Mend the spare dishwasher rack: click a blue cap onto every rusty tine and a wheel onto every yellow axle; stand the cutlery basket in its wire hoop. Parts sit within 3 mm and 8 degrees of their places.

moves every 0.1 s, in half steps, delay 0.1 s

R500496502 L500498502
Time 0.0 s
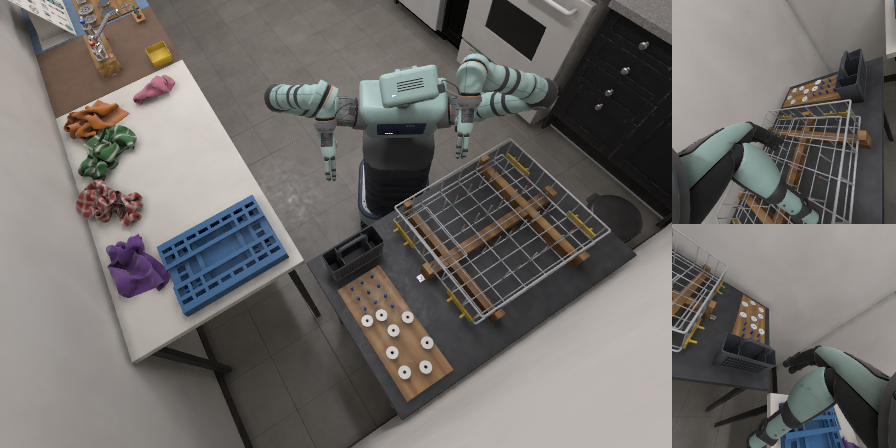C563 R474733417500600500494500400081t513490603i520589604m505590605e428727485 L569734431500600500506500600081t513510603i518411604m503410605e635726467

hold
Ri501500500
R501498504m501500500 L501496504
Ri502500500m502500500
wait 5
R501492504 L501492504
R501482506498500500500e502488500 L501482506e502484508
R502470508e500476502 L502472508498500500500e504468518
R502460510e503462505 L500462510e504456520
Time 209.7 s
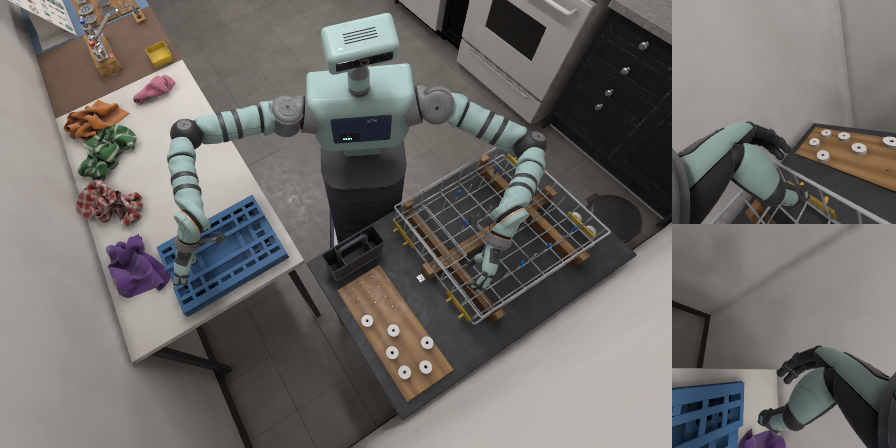C563 R366749341467594511467500405045t513510605i520568605m506568605e370705431 L568760333454588486499515599045t513489605i520432605m505432605e622739427

hold
hold
hold
hold
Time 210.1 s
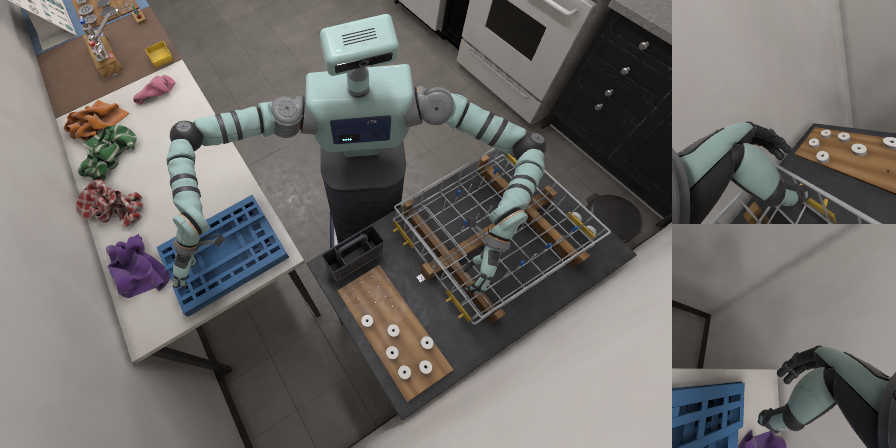C563 R365751340468594512467500406045t513510605i520568605m506568605e370705431 L567760332455588486499515599045t513489605i520432605m505432605e622739426

hold
L479504496498510488500
L451512489495520476500
L425518484495522473500
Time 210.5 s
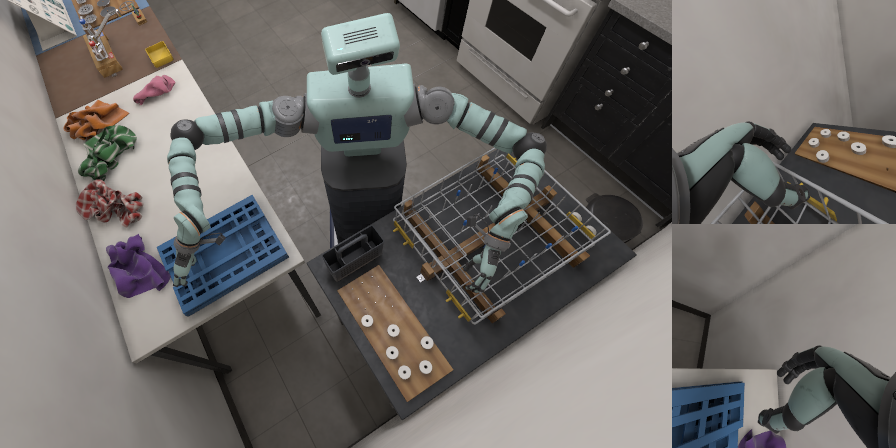C563 R365750341467594511467500405045t513510605i520568605m506568605e370705430 L566761332457589487502516599045t513489605i520432605m505432605e621739425

L411524481492522471500
L404526480492524471500
L404526480495524473500
L404526480493522473500
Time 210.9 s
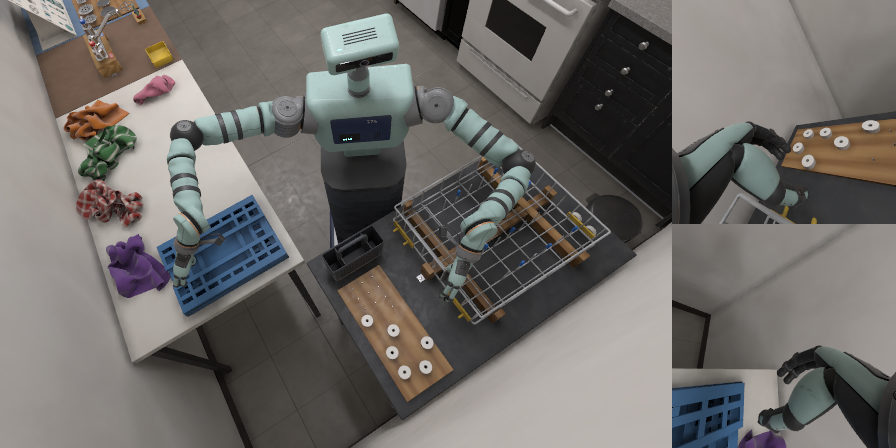C563 R365751340468594511467500406045t513510605i520568605m506568605e370705431 L548767328475596488523517596045t513489605i520432605m505432605e610743412

L404528480493522473500
L403528483493522473500
L403528483493522473500
L405528482495524473500
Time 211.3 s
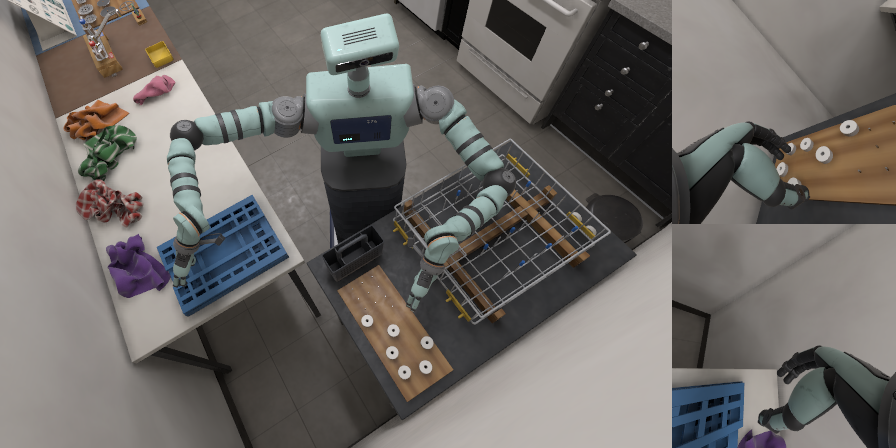C563 R365750341468594511467500406045t513510605i520568605m506568605e370705431 L527773323494599487543515589045t513489605i520432605m505432605e594745399

L405528482495524473500
L407532482493522473500
L413540483493522473500
L430550487493520475500
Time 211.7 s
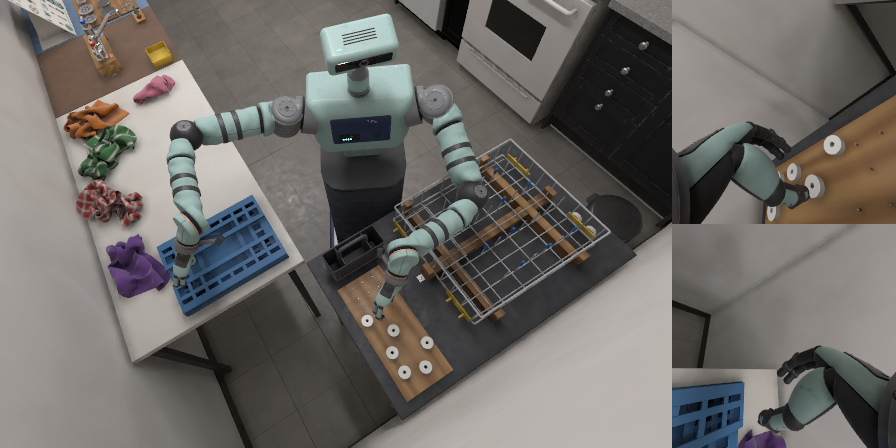C563 R365751341468594511467500406045t513510605i520568605m506568605e370705431 L504782317515597481562506578045t513489605i520432605m505432605e567745389

L447556492494518481500
L471554496496510491500
L492546500
L502526502
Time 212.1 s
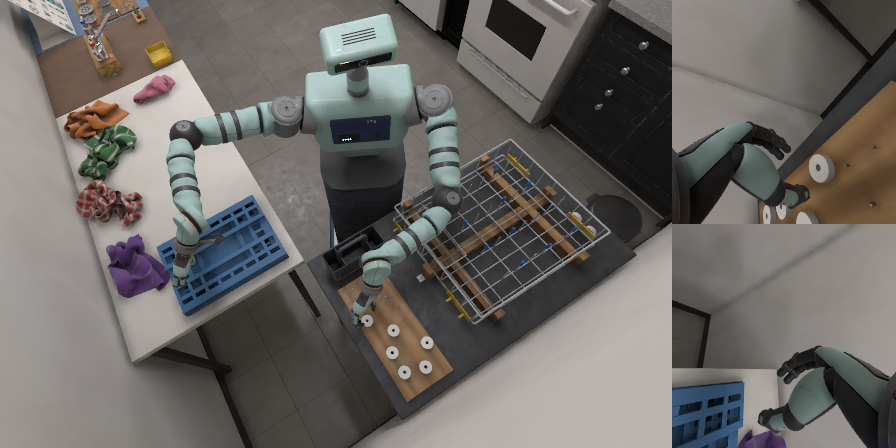C563 R365751341468594511467500406045t513510605i520568605m506568605e370705431 L494793315525594477570500571045t513489605i520432605m505432605e557747389

hold
hold
hold
hold
hold
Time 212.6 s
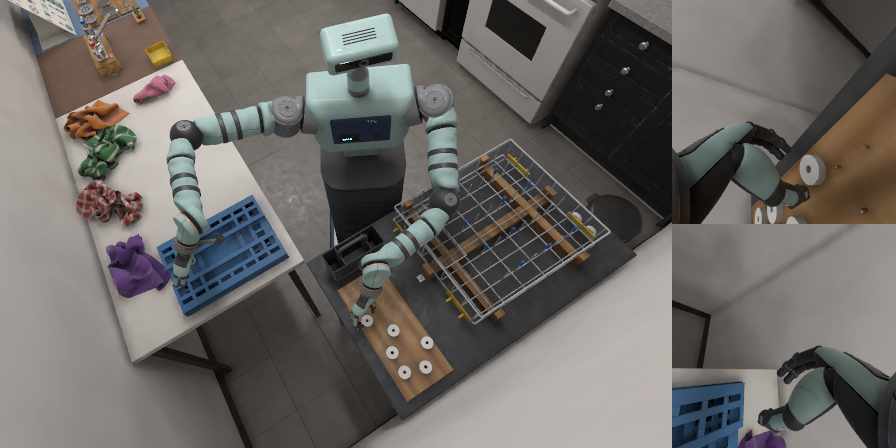C563 R365751341468594511467500405045t513510605i520568605m506568605e370705431 L494796315524594476570500572045t513489605i520432605m505432605e556749389

hold
L503494504
hold
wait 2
L501506504
